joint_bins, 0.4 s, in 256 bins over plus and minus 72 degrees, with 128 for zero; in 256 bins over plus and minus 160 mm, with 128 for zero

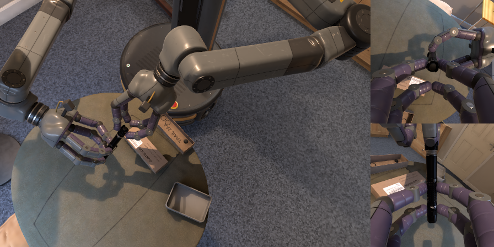R joints 50 -11 -34 51 85 -80 -18, 647 293 101, -31 88 -37, 74 46 49, 11, tips 22 -15 175, 22 15 175, -22 16 175, -22 -18 175. L joints -30 76 30 127 -112 60 -40, 567 305 170, 59 -14 -79, 21 -93 31, 16, tips 22 17 176, 22 -17 176, -22 -9 173, -22 7 172. Torso joints 537. Camera 731 563 894, -35 -19 -92, -67 74 10

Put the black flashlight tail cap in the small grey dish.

128 128 128 128 128 128 128 0 128 128 128 128 128 128 128 128 128 128 128 128 139 134 118 127 129 127 206 1 128 128 128 128 127 129 128 128 128 128 129 128 128
